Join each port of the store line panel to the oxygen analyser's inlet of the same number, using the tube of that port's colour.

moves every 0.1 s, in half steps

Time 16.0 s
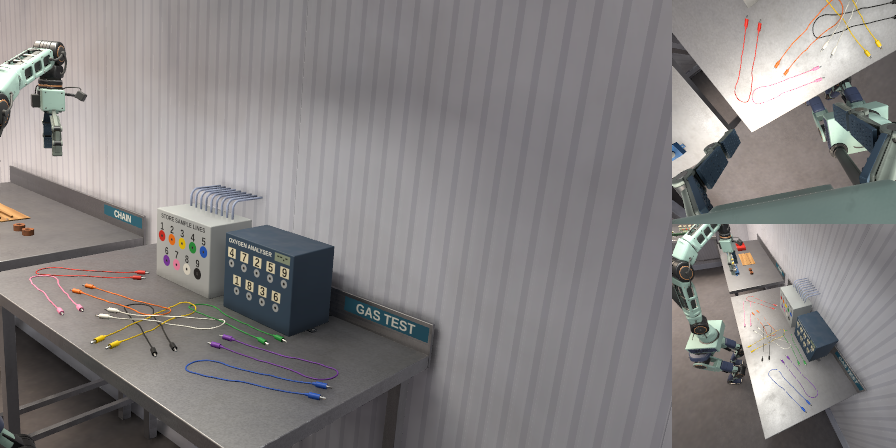C514 R298574700500600500554500416138e296538619

hold
B501498503
B503492512
B506484524
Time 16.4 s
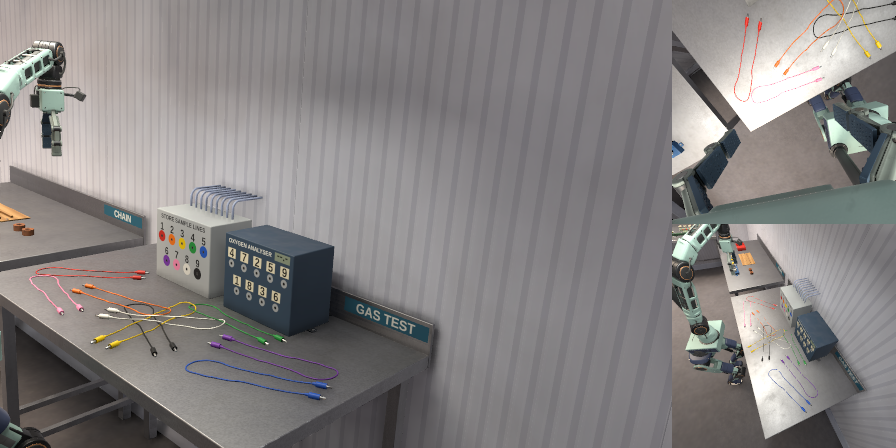C514 R298574699500600499556499417138e297538618

B508477535
B510472543
B512469548
B513469549
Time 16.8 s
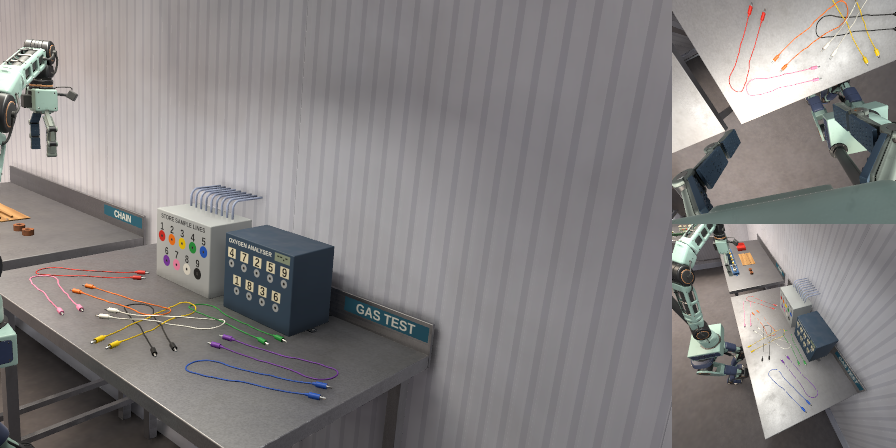C514 R295574692500600500567499426138e303538613

B512470547
B510474541
B508478534
B506485523
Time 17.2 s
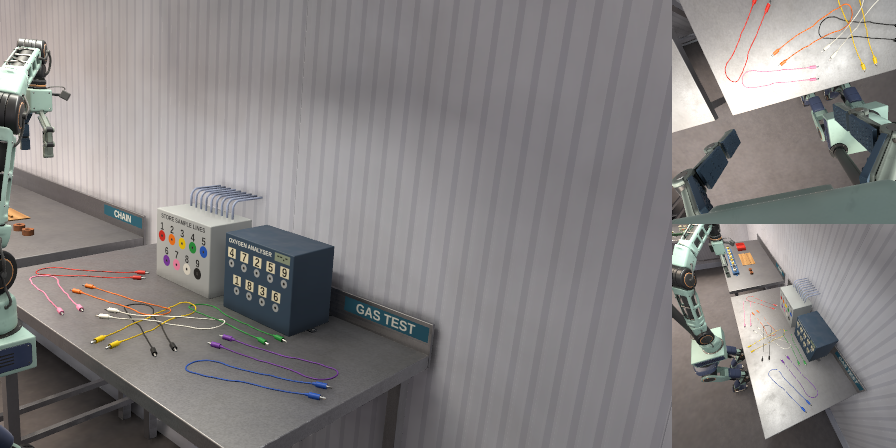C514 R293574687500600500575500434138e311538609

B503493512
hold
hold
hold
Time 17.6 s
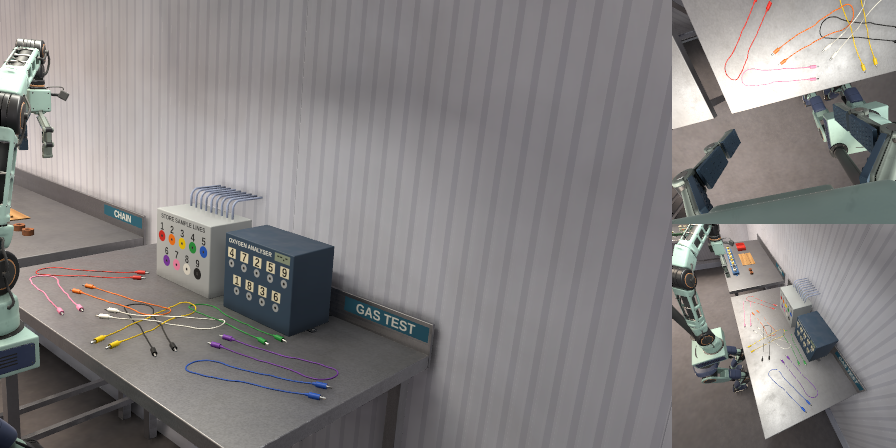C514 R292574687500600500576500435138e312538608

hold
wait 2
R502502501500498500500
R504504501500496500500
R510508503498492501500
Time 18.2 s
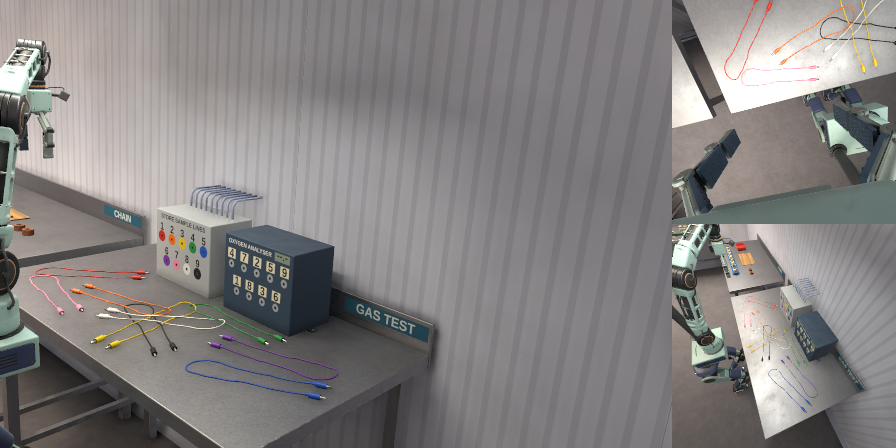C514 R292575687500600500577500436138e312538608

R513512504497486503500
R519516507497482503500
R521520506497480503500
R525524507496476505500
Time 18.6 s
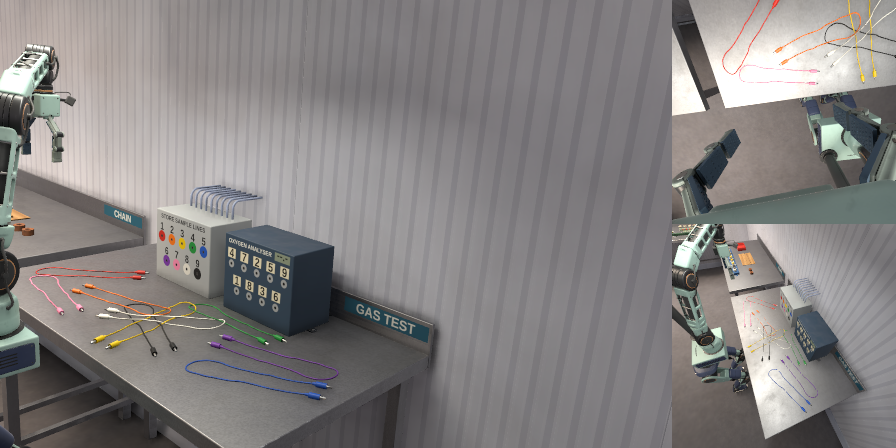C514 R296578688498600497584500446138e314538609

R529526506498472508500
R533528507498468508500
R536530506498466508500e506500502
R540536505499464510500e504500501
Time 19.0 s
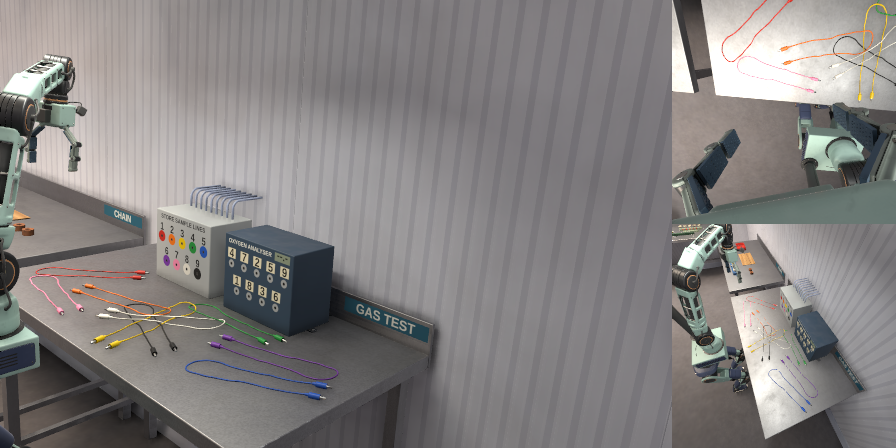C514 R303585689493600494594505467138e316539610

R542538506501462513500e510502501
R547538503501460513500e513502504
R549540502502458513500e513502504
R550542500504458514500e514502502
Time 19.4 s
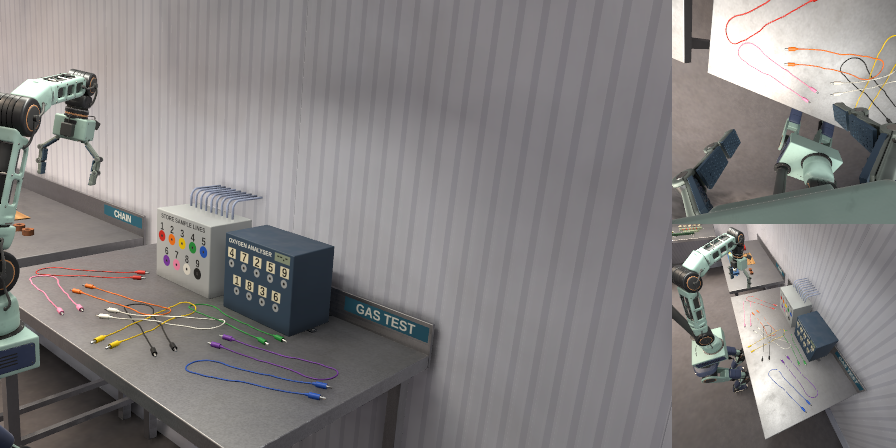C514 R313593690485598491599515497138e319539610

R551544496508456517500e516502501
R554544495510456517500e517502499
R554542493512458516500e516502501
R552542492514458517500e515502500
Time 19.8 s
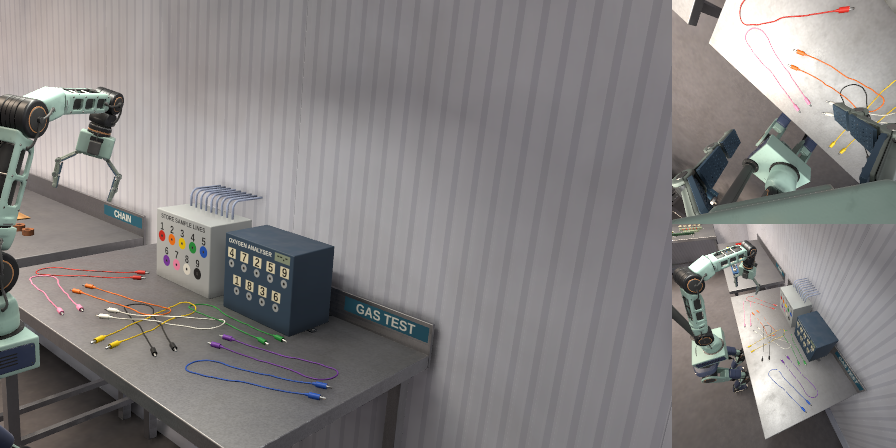C514 R325603689475596491591527531138e323540610

R553542490516458515500
R554542486517460513500
R552540484519462514500
R549538483521464514500e513502498
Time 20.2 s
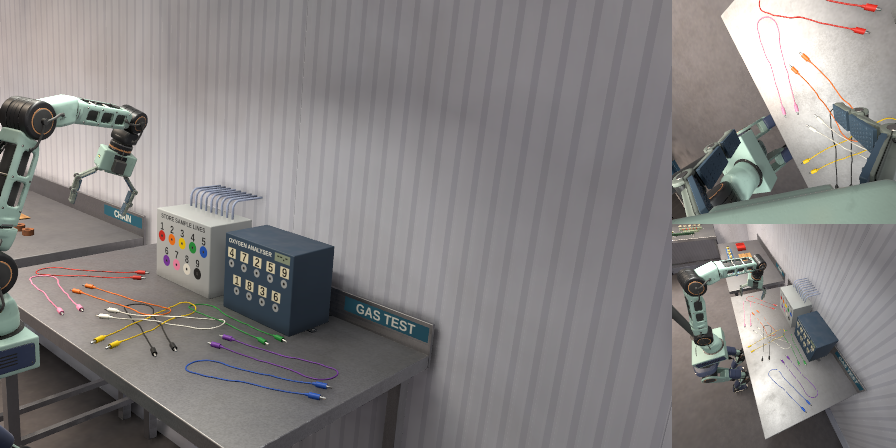C514 R336612686465594494573531560138e327540610

R547538482522466510500e509502498
R545536482523466509500e509502496
R543532481523470509500e512500495
R541530481523474507500e512500493
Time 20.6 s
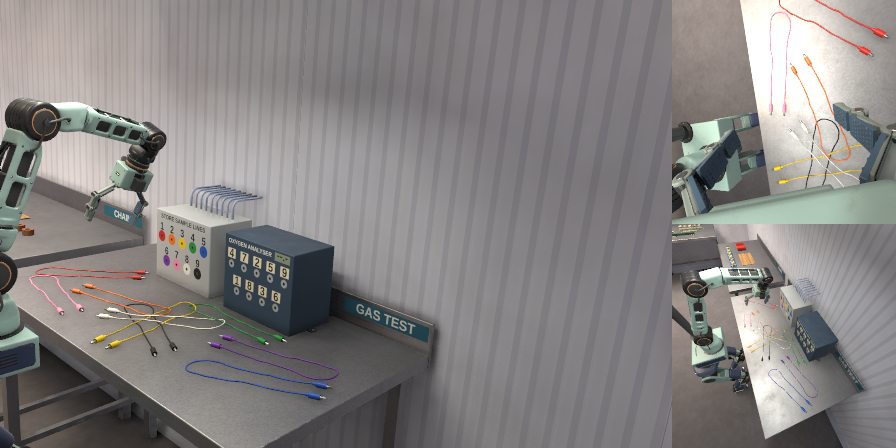C514 R347620683458591500553525581138e330541610

R537530479522476504500e512502493
R535526481522476504500e510502495
R532524484520480504500e509502496
R525522484516482501500e507500496
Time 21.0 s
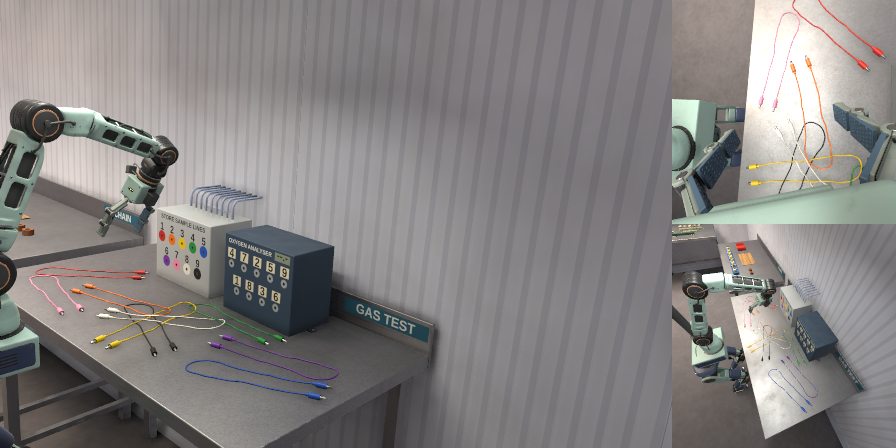C514 R354626678453588507537512592138e332541608

R523518486515484500500e506500495
R520514487513488499500
R516512488510492501500
R511508491508494500500
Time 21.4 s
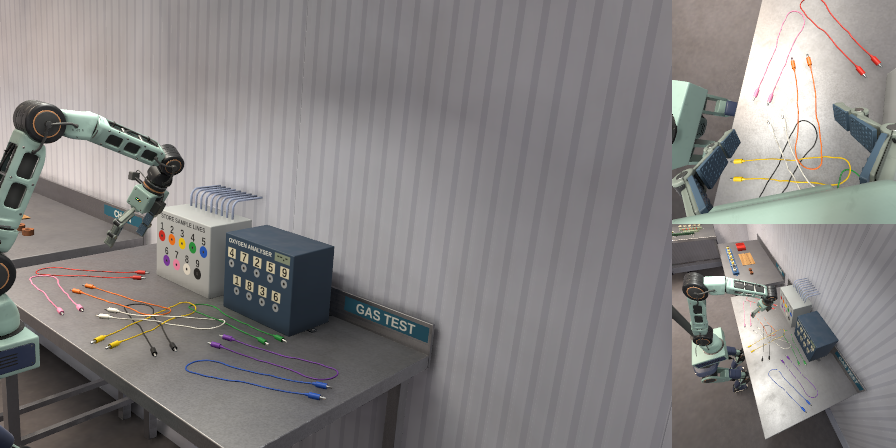C514 R359629676452587512528503596138e334541608

R508506494504496499500
R504504499502496499500
hold
R500500500
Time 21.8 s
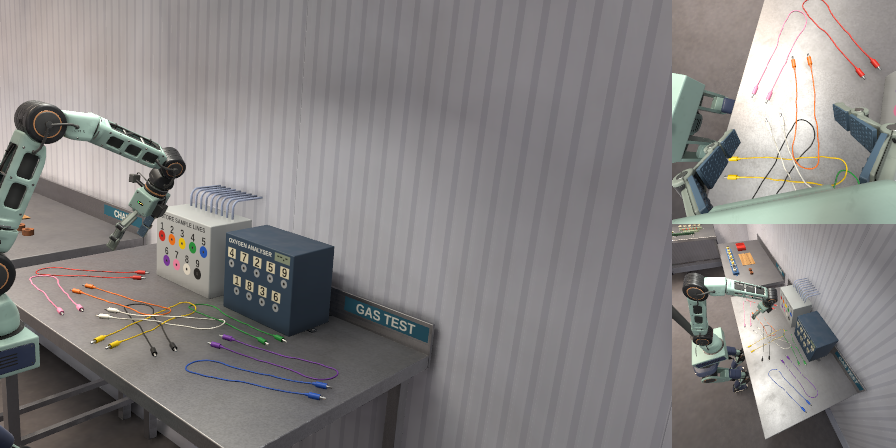C514 R360630675452587513525500597138e335541607

hold
hold
R499510498500500500460
R496524493500500500460
R493540490500502500460
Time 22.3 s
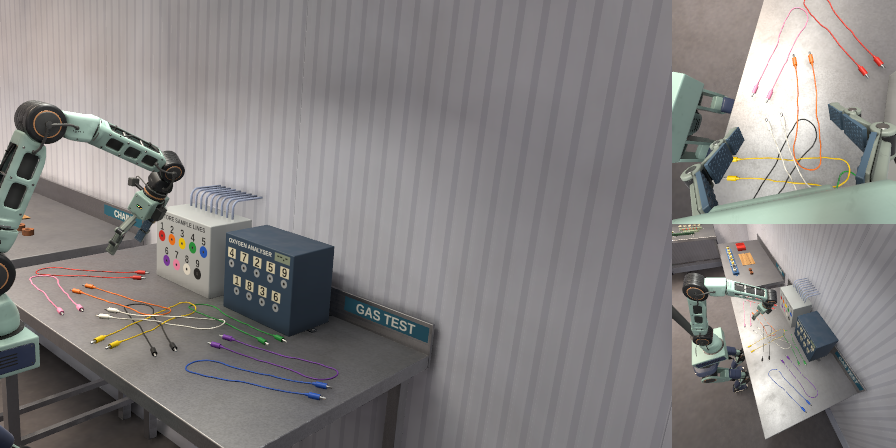C514 R359634674452587513525500597123e335541607

R491554487500502500460
R492562485500500500460
R492564483500500500460
R492562485500500500460
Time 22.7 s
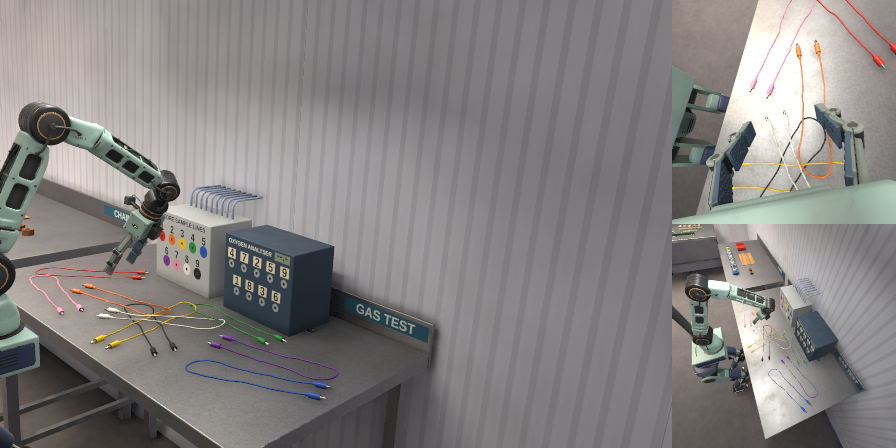C514 R357647670452587513526500597092e336542608

R494562486500500500460
R495560490501500498460
R496558493501500498460
R497544495500500500466
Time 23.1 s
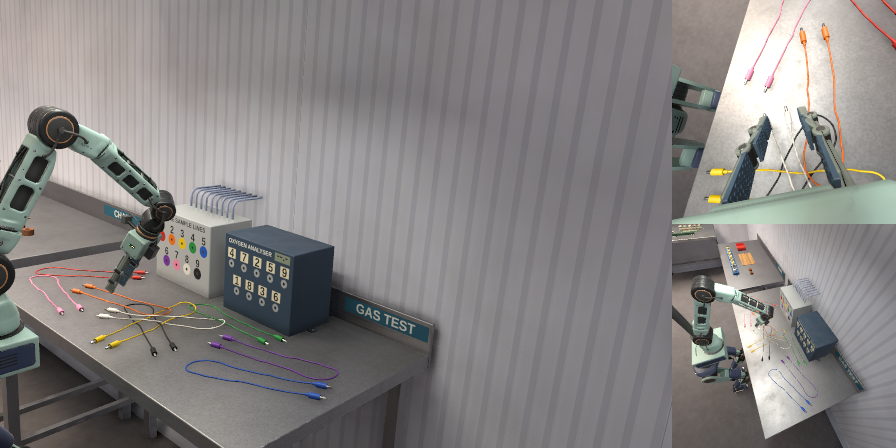C514 R356660668452587513526500597039e340544611

R501528498
R500510500
hold
R500500500
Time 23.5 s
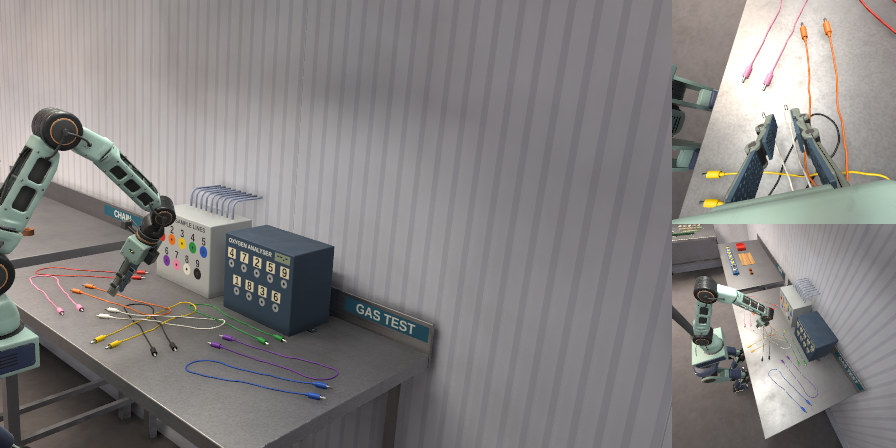C514 R356663668452587513526500597026e342545612

hold
R500502500500500500492
R498508501
R497518503499502498500
R494534505e501506517
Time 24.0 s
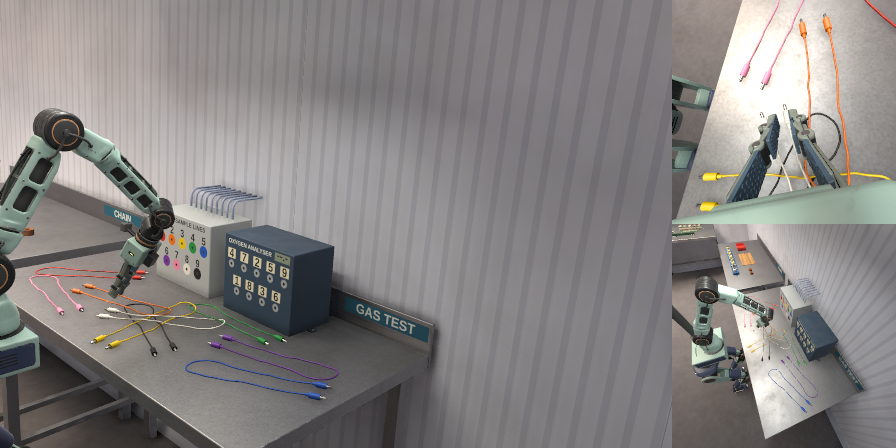C514 R356665669453587513527500596018e342546613

R492544506499502498500
R496550505
R499546502501502498500
R500534500
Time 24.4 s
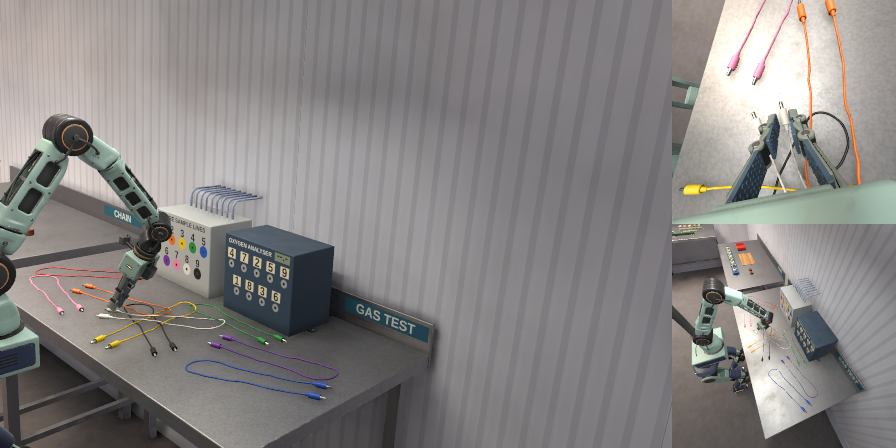C514 R355676669454588513528500596018e345549618

R500522500501500498500
R500510500
hold
R500500500
R502500501500500500482
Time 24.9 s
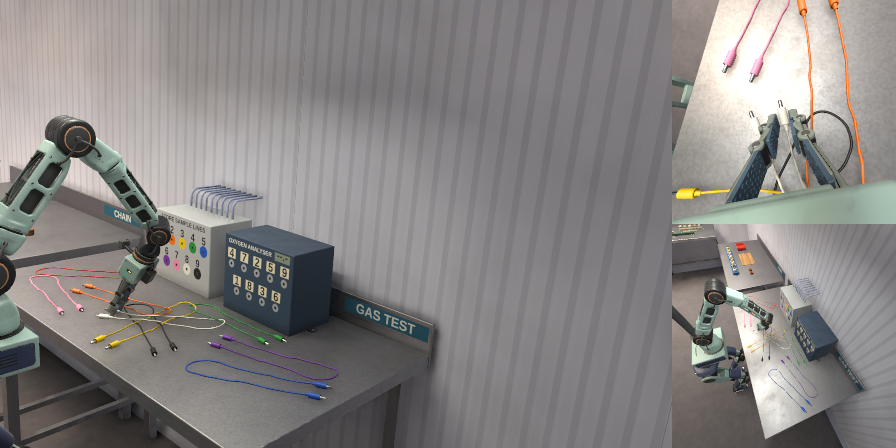C514 R355678669454588513528500596018e347550619

hold
R500500500
hold
hold
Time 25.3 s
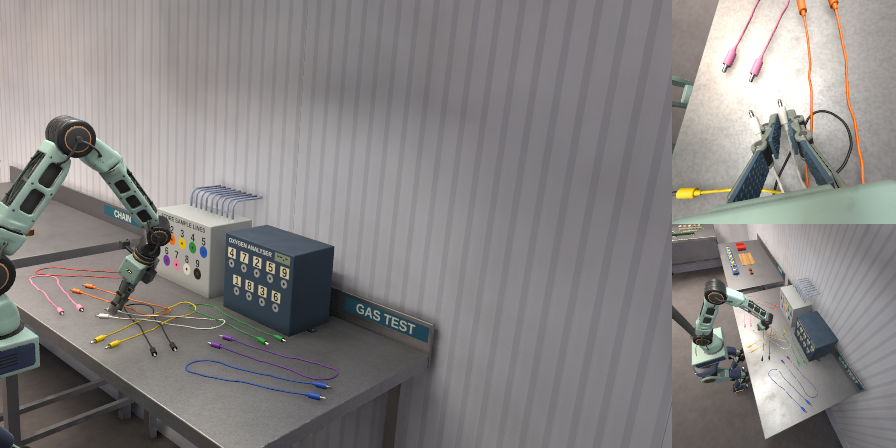C514 R355678669454588513528500596013e347550619

hold
hold
hold
R500482500
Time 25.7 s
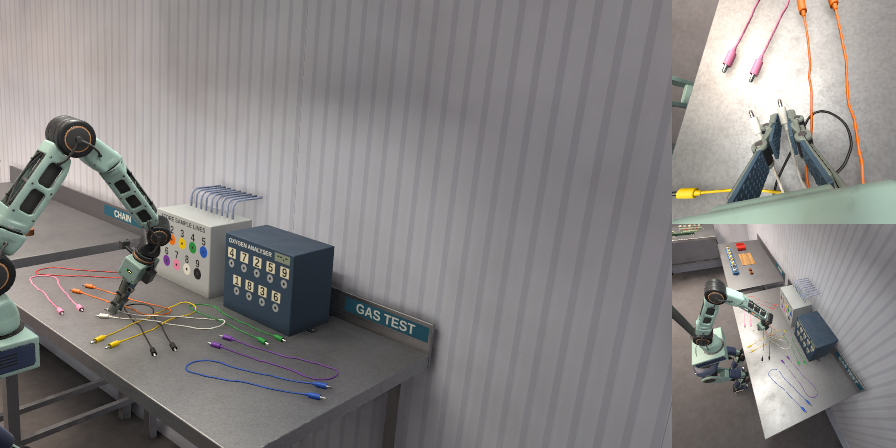C514 R355678669454588513528500596012e347550619

R503462505500502500500
R510454522500516500500
R520456539500536500500
R526468547500558500500
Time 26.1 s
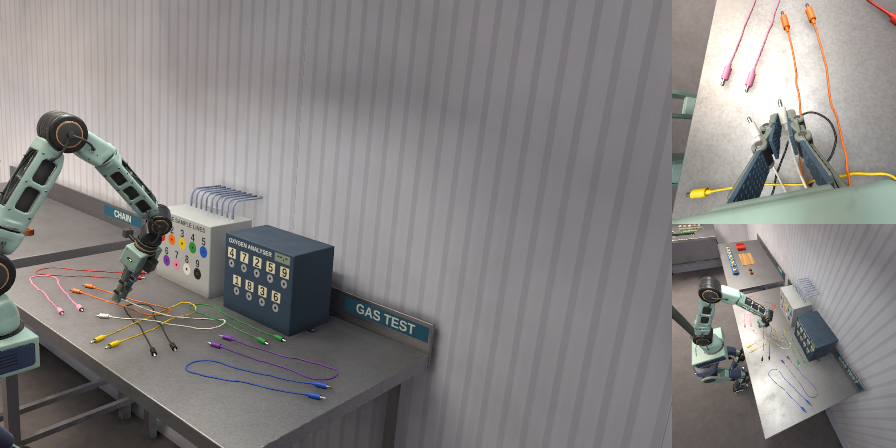C514 R357669674457588519540500592012e342547615

R527478549502576501500
R527486551502586501500
R527488551502588501500
R527492551502586501500
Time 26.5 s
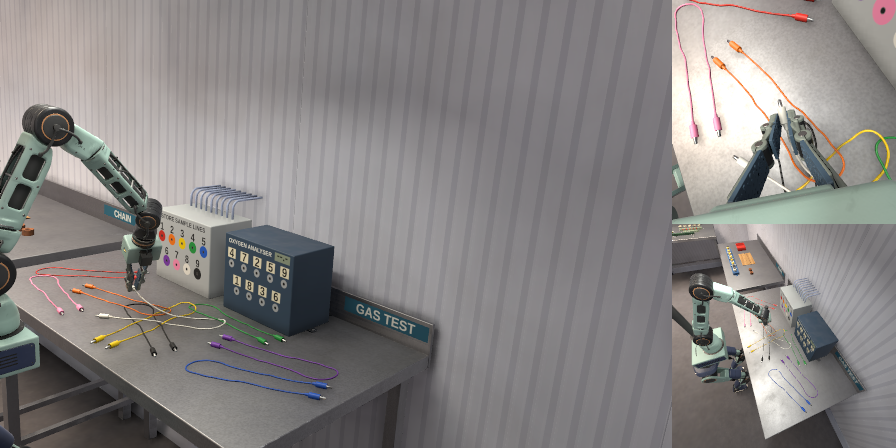C514 R363665685475588541586500552012e336543611

R527492549502586501500
R526492547500582500500
R523492544500578500500
R519494541500568500500
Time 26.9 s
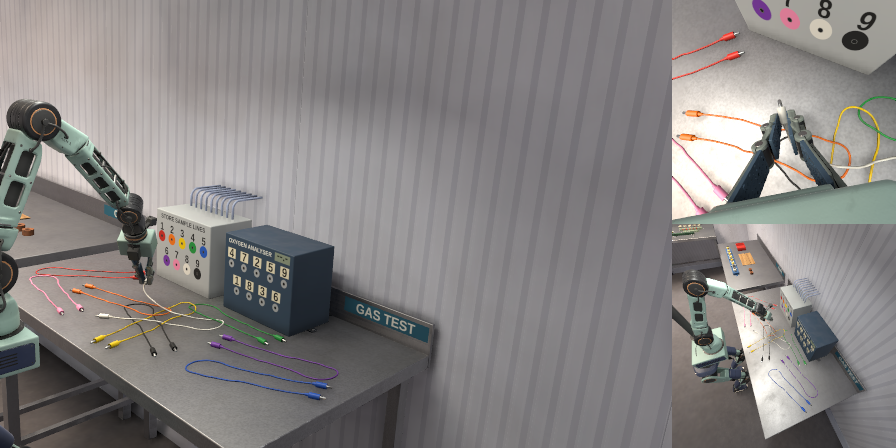C514 R368664696504588548600500492012e328541612

R519496537500562500500
R517496534502558501500
R522494546502556501500
R536494562500558500500e433536587
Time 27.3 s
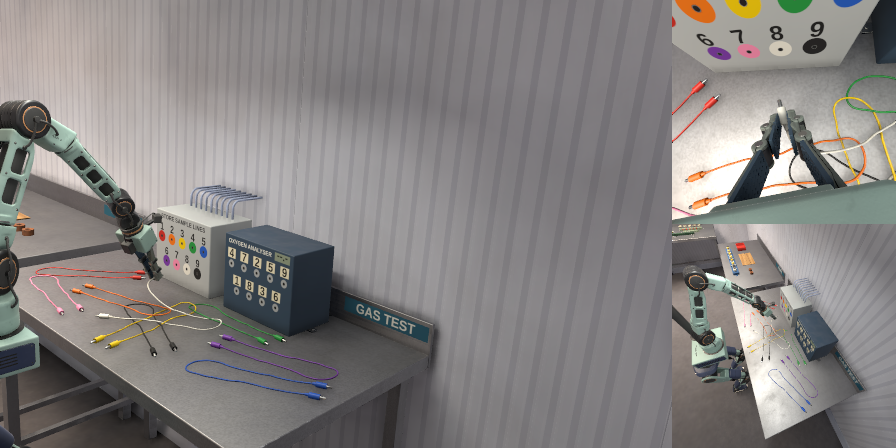C514 R373663704524587543587501450012e317543622

R538496563500544500500
R530496546501520498500
R520498524
R510500509
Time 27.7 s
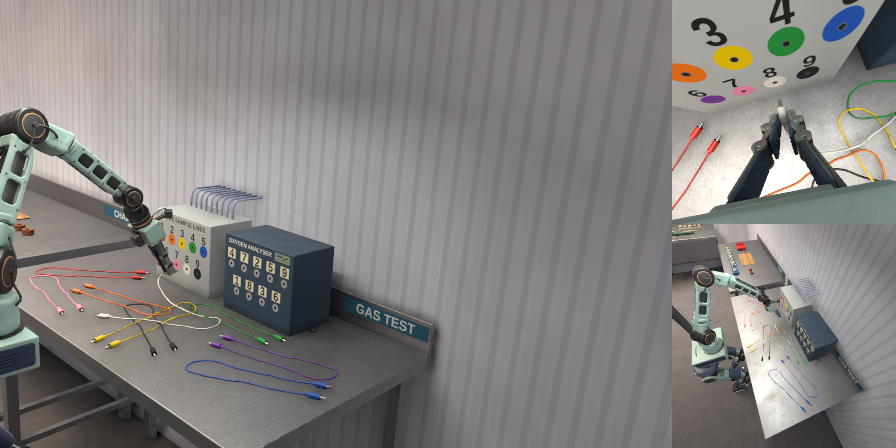C514 R380662714532587536575499434012e311550634

hold
hold
hold
hold
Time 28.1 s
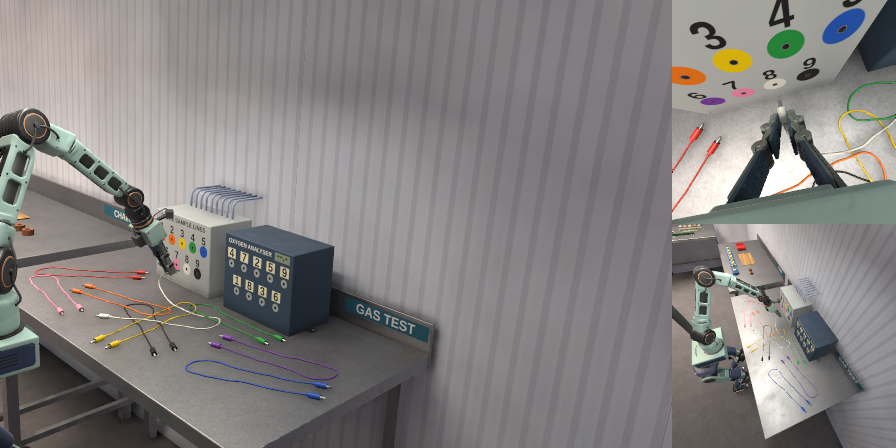C514 R380662715532587537575500434012e312550634

R505502510500504500500
R513502520499506502500
R516502523
R517500520
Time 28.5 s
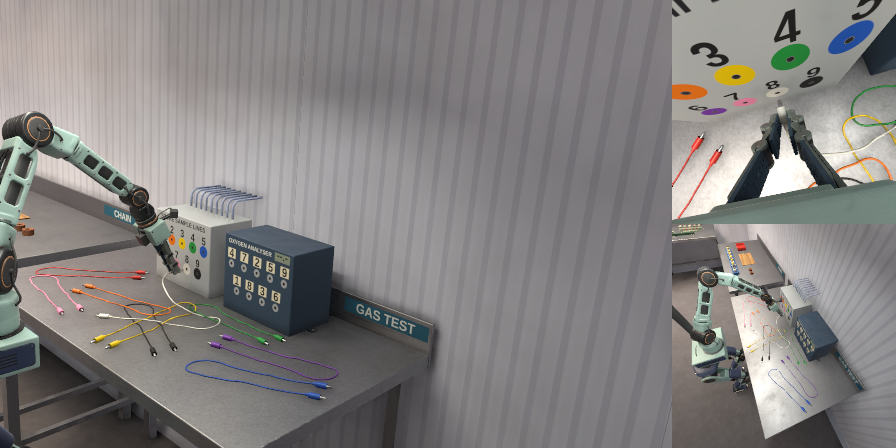C514 R383662719533588535574500432012e312552638

R516500517
R515500519
R522500525
R529498531
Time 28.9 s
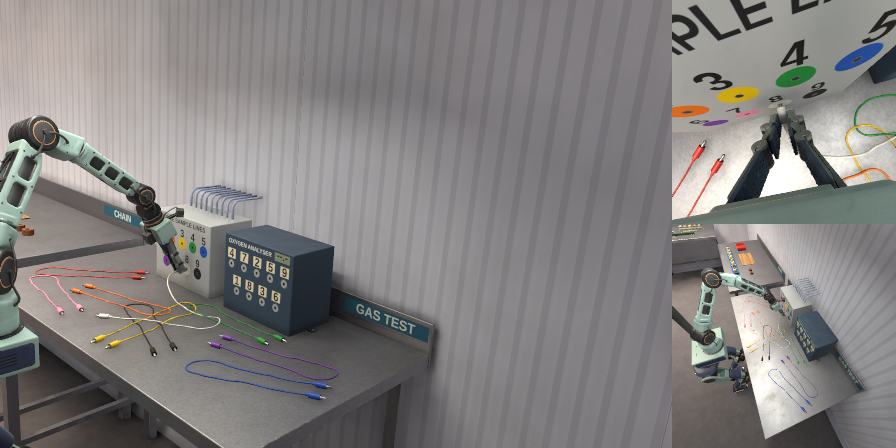C514 R386662722532588534574500432012e315555641

R530500534
R533498537
R533498537
R527498531
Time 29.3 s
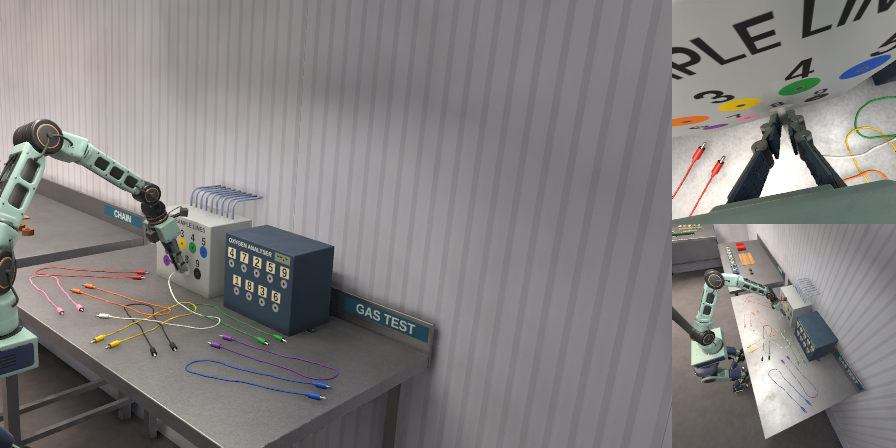C514 R387662723530590532574500433012e317557644

R514498517
R503498503
R499498498
R497498495
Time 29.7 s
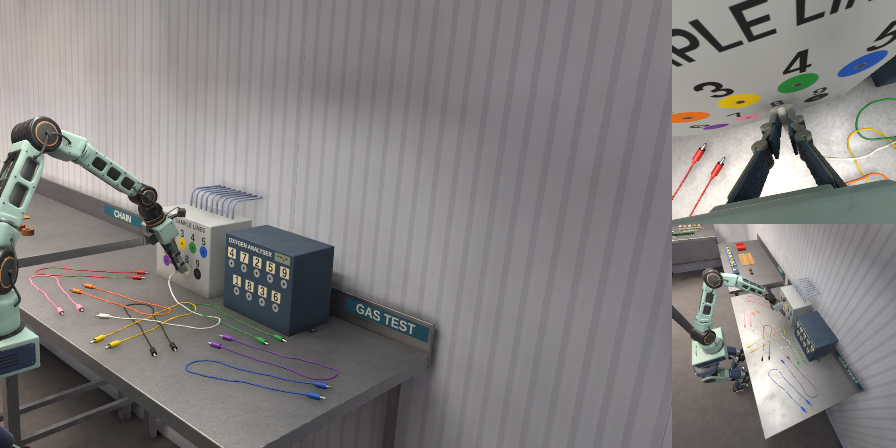C514 R387662723532588535574500433012e315555642

hold
hold
R499498498500502500514
hold
R497496497
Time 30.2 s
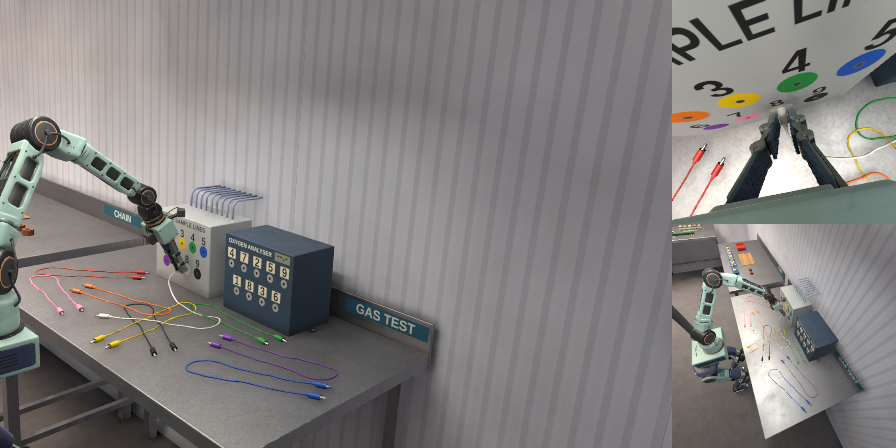C514 R386662723533588535573500432021e315555641

R497496497
R497496495
R497492495
R494482492
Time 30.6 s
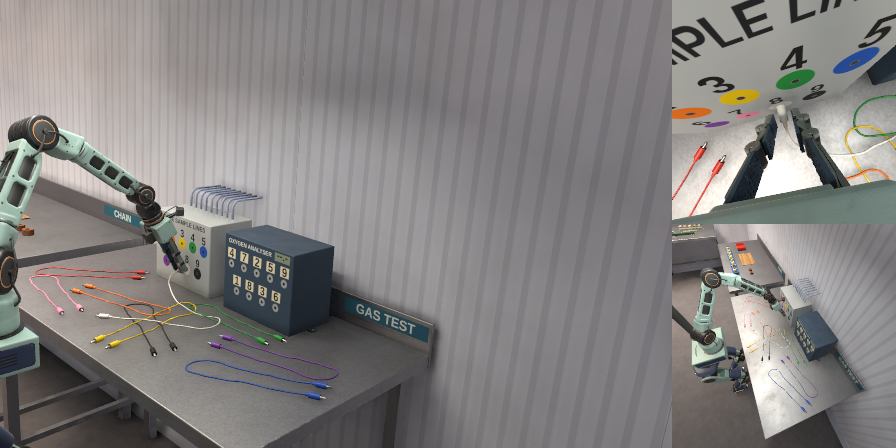C514 R386661722533588535573500432026e314554640

R488470482
R488462455
R493464423500506500500
R503480397500524500500
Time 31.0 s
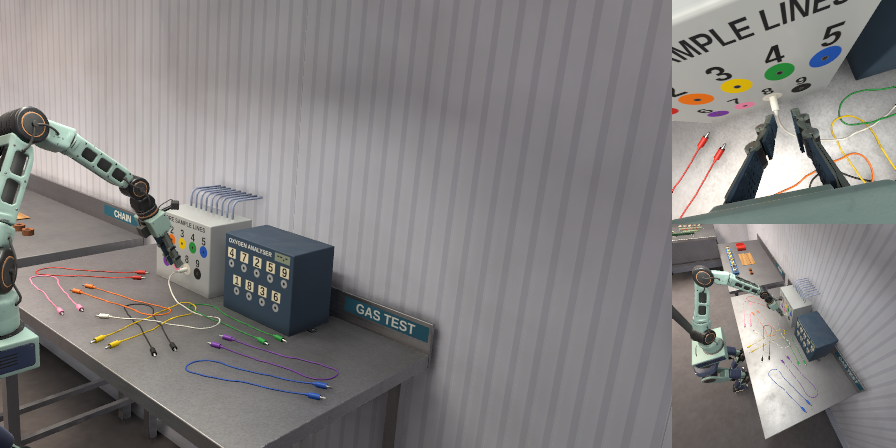C514 R384654712533587535572500431026e311547630

R511500382500542500500
R514512379498558499500e432498491
R515512384498570499500
R514512385498576499500
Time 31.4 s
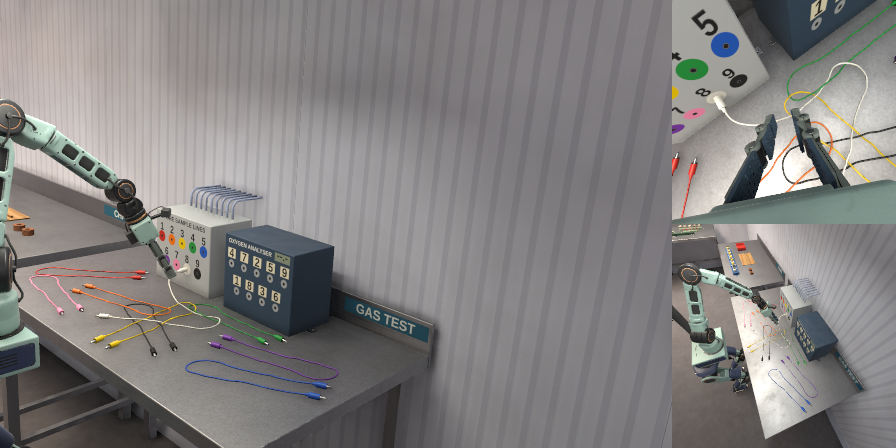C514 R386655687544587520540501408026e299546626

R517510384498578499500
R516510386499576498500
R514510385497578497500
R514510385498578499500
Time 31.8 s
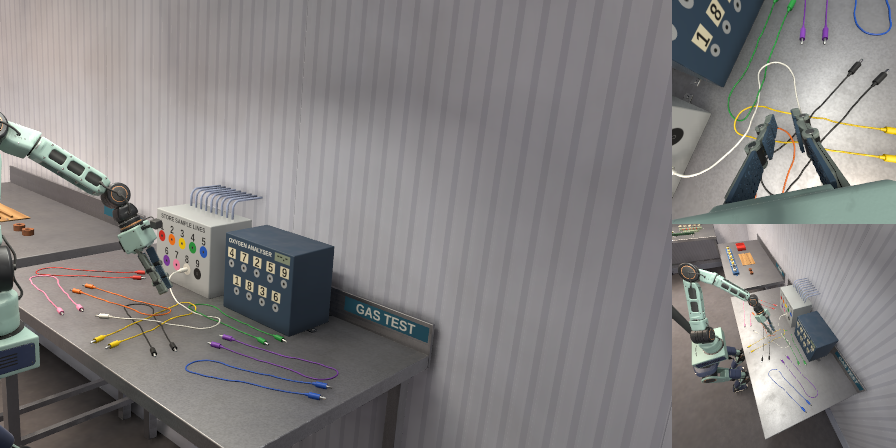C514 R390657662548587493483501401026e287553634

R517512384498578499500
R517512382498576499500
R514512385498574499500
R515512384498570499500
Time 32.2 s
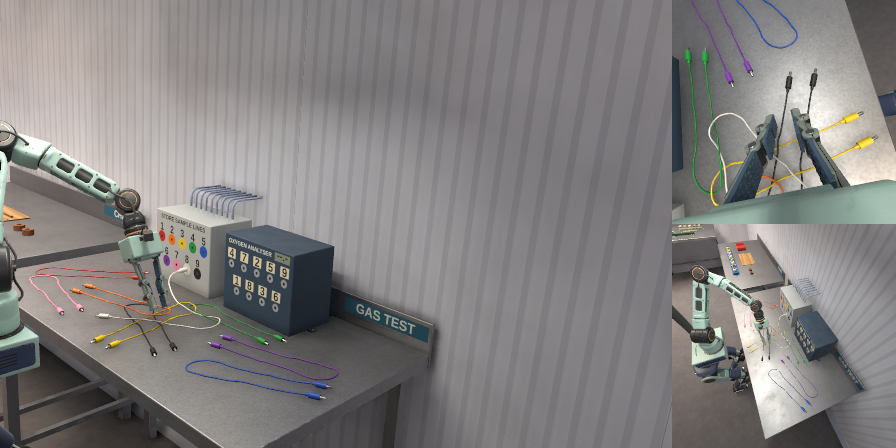C514 R393659636537587467432501426026e289563646

R514516385498564501500
R513524404498544501500
R511532426498524499500
R503530459498510499500
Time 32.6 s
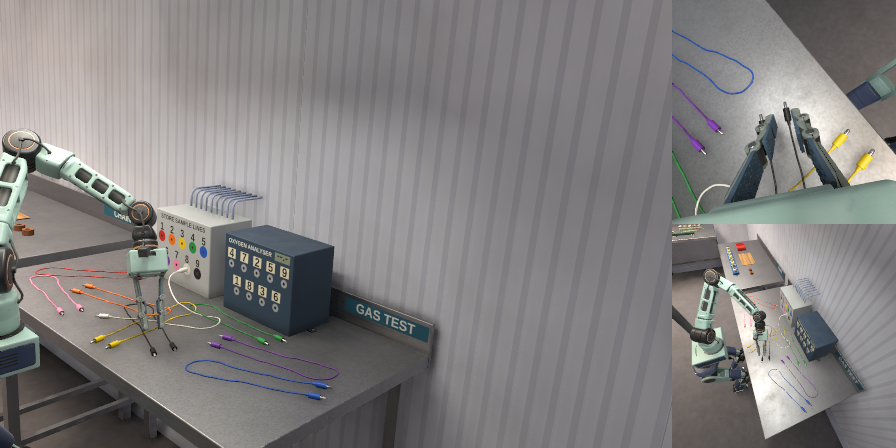C514 R396664615522587456411500454026e301567654

R501522488498504499500
R500512500
hold
hold
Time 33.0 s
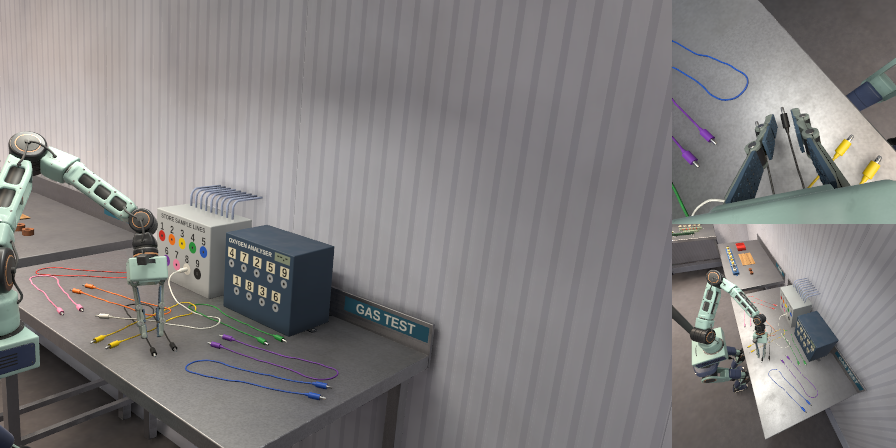C514 R396667613522587455410500456026e303569655

R499500502
hold
hold
R501520502
R503542505
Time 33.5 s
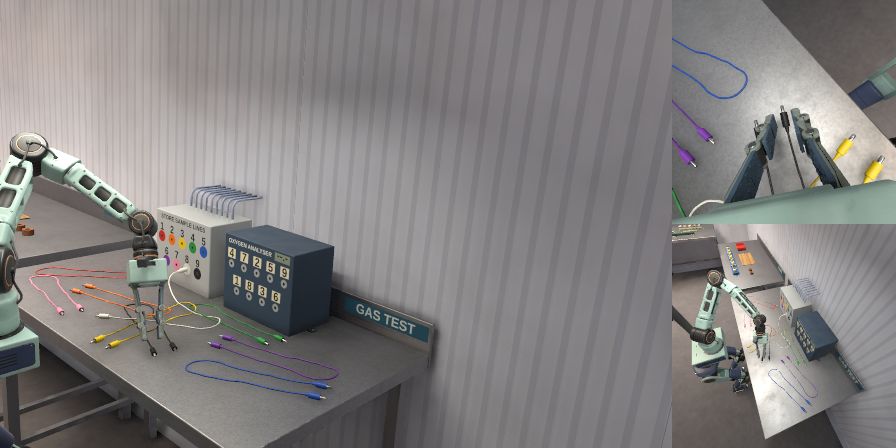C514 R396670614522587455410500456026e304570656

R503548503
R502542501501500498474
R500524500
R498508501500500500500
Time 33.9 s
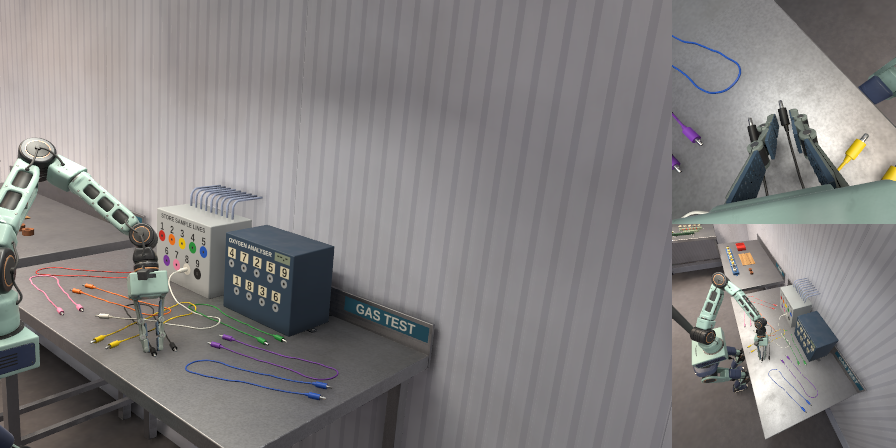C514 R397678614522586455410500456015e307573659

hold
R500500500
hold
hold
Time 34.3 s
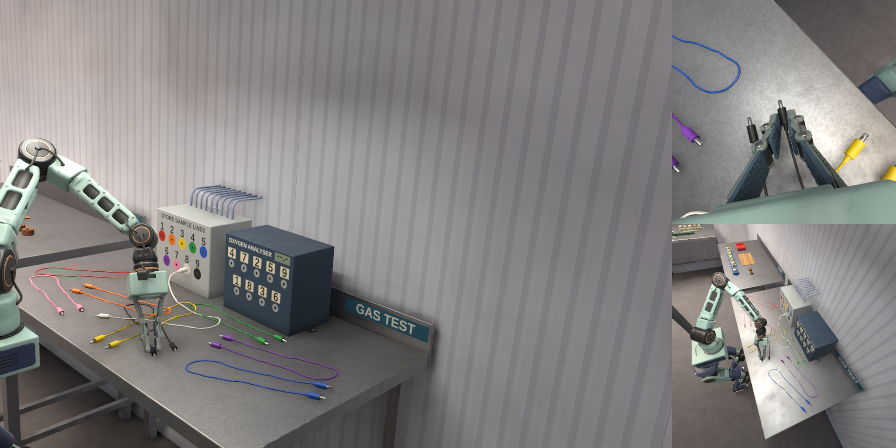C514 R397678614522586455410500456012e307573659

hold
R500496500
R502480501e490496497
R500460508500498500500e477492491
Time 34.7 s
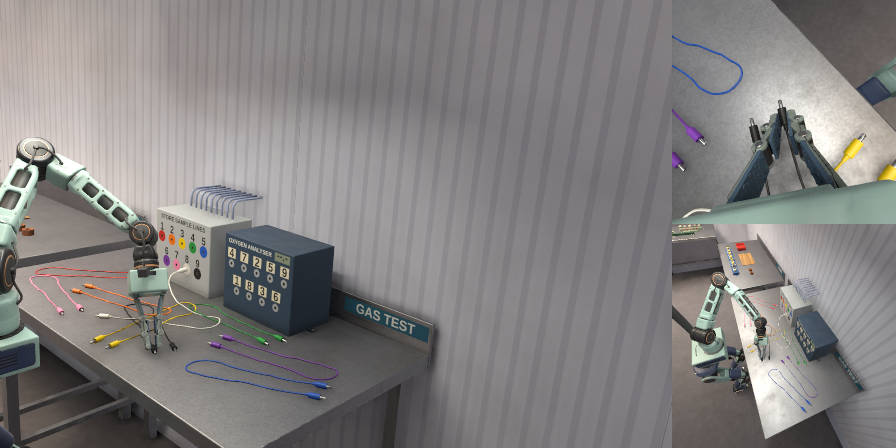C514 R397675614522586455410500456012e306573658

R497448541500488500500
R493446575500474500500
R490458599498450499500
R489472609500428500500
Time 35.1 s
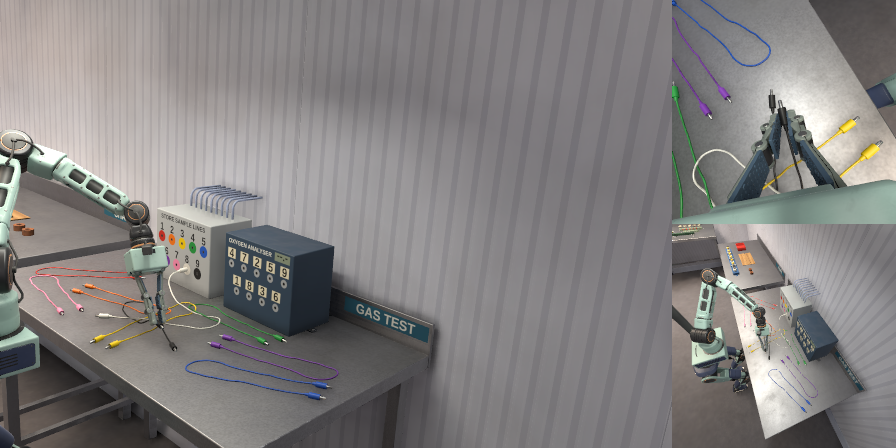C514 R395665632534586463426500432012e294568653

R490478614500416500500
R491480612502414501500
R491480612502414501500
R490480607502414501500
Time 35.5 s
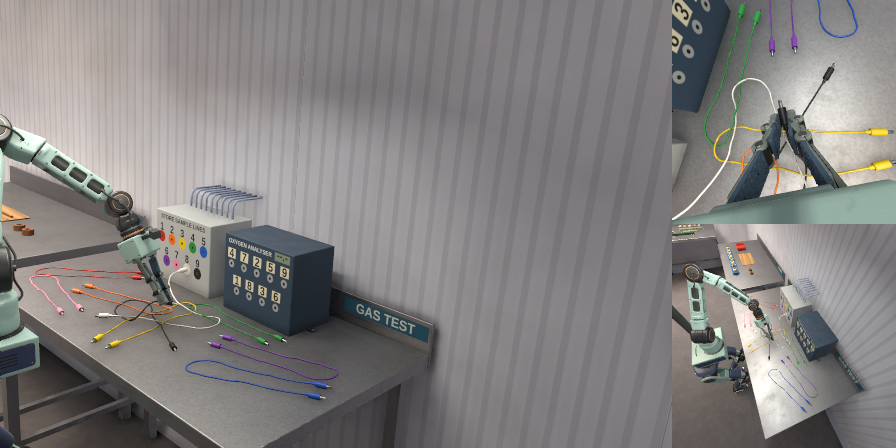C514 R393660656549586491483500402012e288556637

R491480610502412501500
R494482609502414501500
R494482609502418501500
R491478610502418501500e589468451
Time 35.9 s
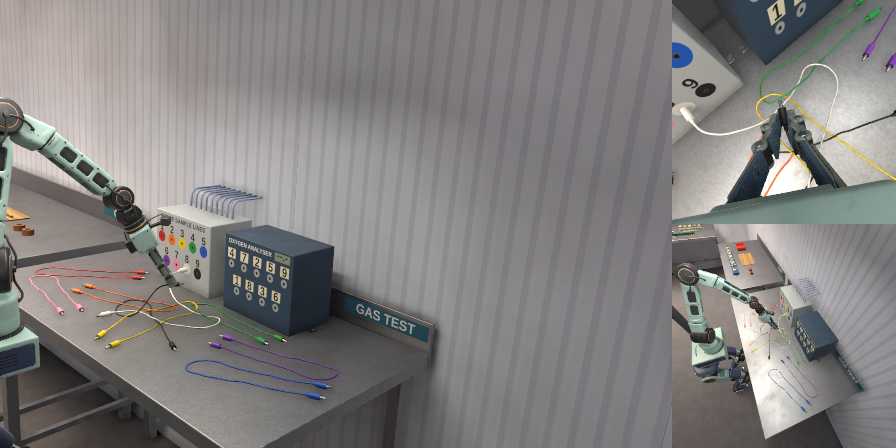C514 R391656680545587522545500411012e302544622

R492476616502426501500e579484477
R493480619502438501500
R499502599502460501500
R507528571
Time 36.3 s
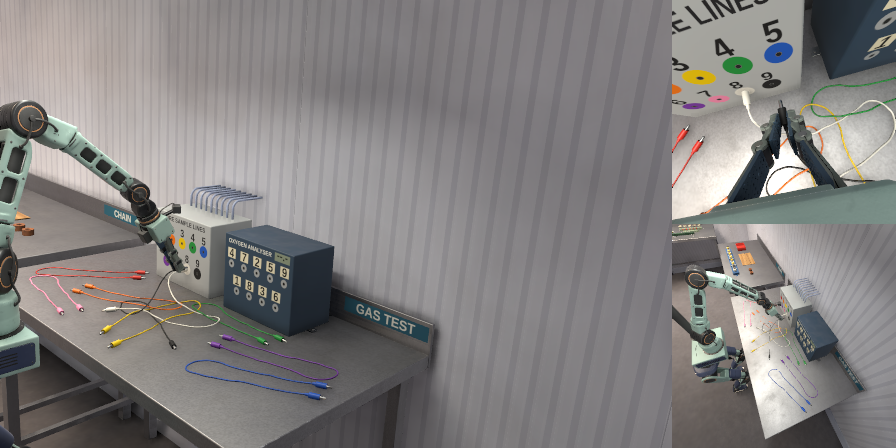C514 R389655703533587538576500435012e316544623

R513542543502496501500
R514542525
R510526509
R504510501
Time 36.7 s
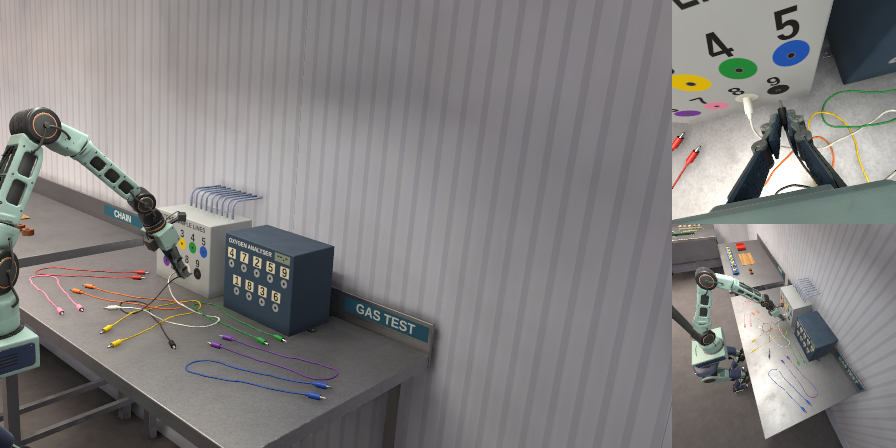C514 R392661708533586538576500435012e320548630

hold
R501502498
hold
hold
R505502504499500502500
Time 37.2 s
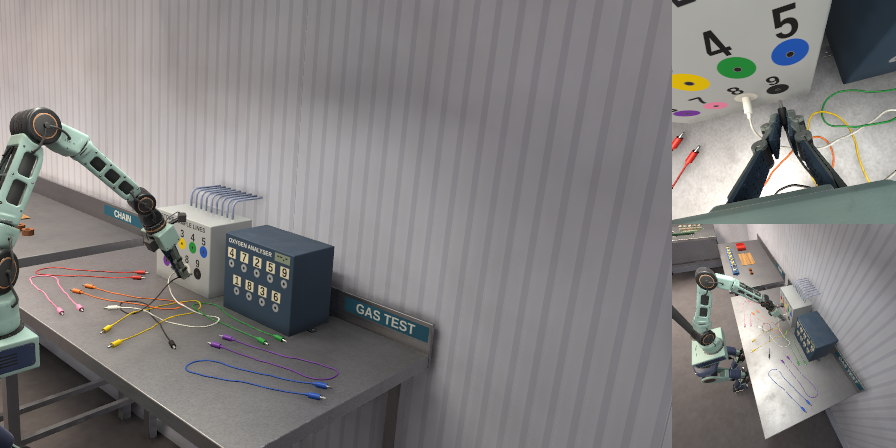C514 R392662708533586538576500435012e321548630

R510506509497500503500
R513506514
R512500516
R513498514
